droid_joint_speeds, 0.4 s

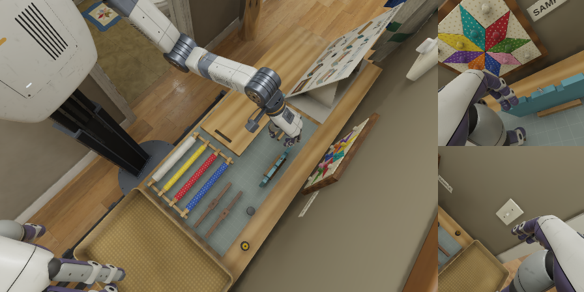R joints 102 63 -67 129 -98 97 -117, 445 -230 520, 0 0 -100, 100 0 0, 96, tips 15 -12 123, 21 106 124, 4 106 125, -13 107 122, -28 104 102. L joints 27 14 -16 88 10 -74 15, 638 208 153, 0 1 -100, -100 1 0, 32, tips 14 -23 124, 23 -70 125, 7 -70 125, -10 -40 67, -21 -39 59. Torso joints 905. Base. Camera 593 -128 802, -18 32 -93, 90 44 -2

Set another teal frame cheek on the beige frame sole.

[0.00, -0.01, 0.00, 0.00, 0.00, 0.01, 0.01, 0.00, 0.000, 0.000, 0.000, 0.000, 0.000, 0.000, 0.000, 0.000, 0.000, 0.000, 0.000, 0.000, 0.000, 0.000, 0.000, 0.25, -0.06, -0.22, -0.43, 0.29, 0.25, -0.33, 0.67, 0.000, 0.000, 0.000, 0.000, 0.000, 0.000, 0.000, 0.000, 0.000, 0.000, 0.000, 0.000, 0.000, 0.000, 0.000, 0.001, 0.000, 0.000, 0.000]
